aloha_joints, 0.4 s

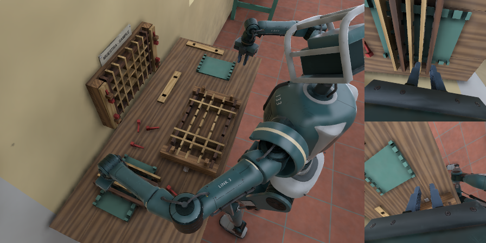R joints 79 70 -79 109 -93 93 -50, 420 -340 172, 0 0 -100, -100 1 0, 22. L joints 83 74 -94 74 -90 64 7, 500 546 114, 25 2 -97, -11 99 -1, 24. Torso joints 412. Base. Camera 59 678 1039, 35 -47 -81, -79 -61 1
[1.448, 1.293, -1.646, 1.295, -1.577, 1.119, 0.126, 0.22, 1.387, 1.213, -1.374, 1.904, -1.625, 1.618, -0.879, 0.20, 0.412, 0.000, 0.000, 0.000]

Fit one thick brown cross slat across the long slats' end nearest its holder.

[1.380, 1.221, -1.656, 1.166, -1.576, 1.039, 0.191, 0.22, 1.387, 1.214, -1.375, 1.903, -1.625, 1.618, -0.879, 0.20, 0.412, 0.000, 0.000, 0.000]
